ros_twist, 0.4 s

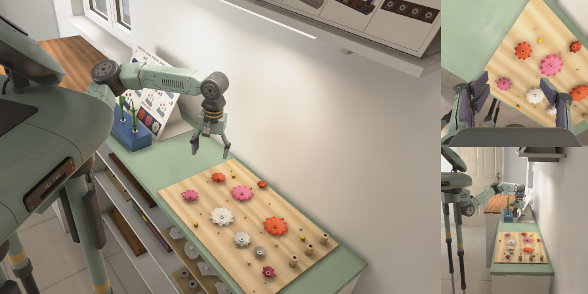R 548 -305 162, 1 0 -100, 4 -100 0, 92. Base. Camera -362 -563 878, 78 19 -59, 29 -95 7

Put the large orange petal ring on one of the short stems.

twist: {linear: {x: -0.091, y: -0.212, z: -0.064}, angular: {x: 0.00, y: 0.00, z: -0.31}}
gripper: {position: 0.092}
cmd_vel: {linear: {x: 0.000, y: 0.000}, angular: {z: 0.000}}
